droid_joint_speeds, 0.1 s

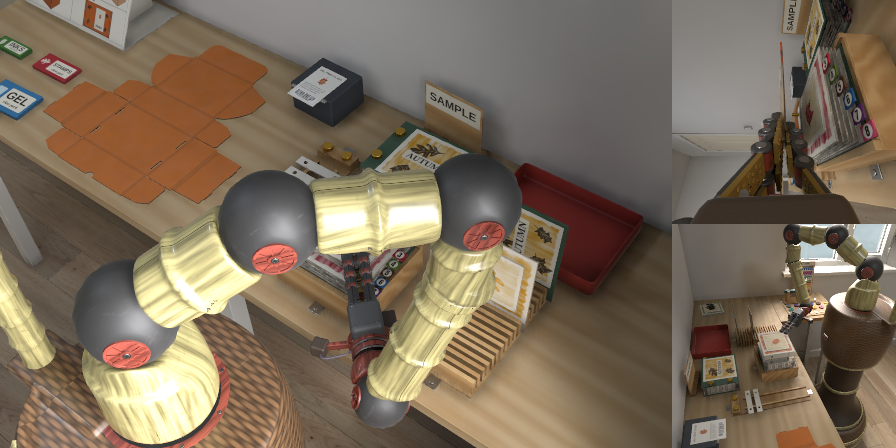R joints 44 57 27 118 93 87 -117, 442 -14 935, 71 70 -7, 1 -11 -99, 1. Torso joints 319. Base. Camera -253 -620 2075, 49 45 -75, 61 -79 -8

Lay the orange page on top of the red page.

[-0.02, 0.02, 0.01, -0.02, 0.02, 0.01, -0.02, 1.00, 0.000, 0.000, 0.000, 0.00]
